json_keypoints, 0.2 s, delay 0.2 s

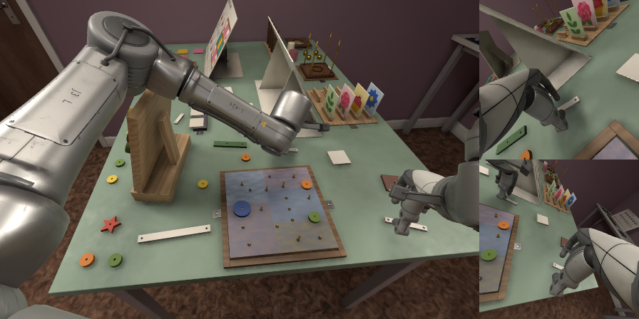R 440 -241 104, 0 0 -100, 98 -21 0, 24, tips 15 23 122, 17 79 123, 7 47 80, -11 44 71. L 689 -9 19, 0 0 -100, -100 -9 0, 11, tips 16 -31 122, 18 -71 124, 7 -47 80, -11 -43 71. Base. Head 12 46. Camera 134 16 514, 68 15 -72, 21 -98 0
{"right": {"points": [439.4, -240.9, 224.1, 418.3, -236.0, 104.0, 460.9, -245.3, 104.1], "thumb": [15.2, 23.2, 121.8], "index": [16.9, 78.9, 123.1], "middle": [6.8, 47.0, 80.3], "ring": [-10.8, 43.8, 71.1]}, "left": {"points": [688.8, -9.1, 139.3, 673.1, -10.7, 19.3, 704.4, -7.8, 19.3], "thumb": [16.4, -30.9, 122.5], "index": [17.7, -70.5, 123.9], "middle": [7.0, -46.6, 80.2], "ring": [-10.9, -43.4, 71.0]}, "base": [0.0, 0.0, 0.000], "head": [0.217, 0.801]}

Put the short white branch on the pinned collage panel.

{"right": {"points": [439.7, -240.7, 223.9, 418.6, -236.0, 103.8, 461.2, -245.2, 103.9], "thumb": [15.4, 23.4, 122.0], "index": [16.7, 78.2, 123.4], "middle": [6.9, 47.3, 79.8], "ring": [-10.8, 43.8, 71.2]}, "left": {"points": [688.1, -8.3, 120.6, 672.4, -9.9, 0.7, 703.5, -7.2, 0.6], "thumb": [16.6, -30.7, 122.6], "index": [18.0, -69.5, 123.1], "middle": [6.9, -46.7, 80.4], "ring": [-11.1, -43.4, 70.3]}}
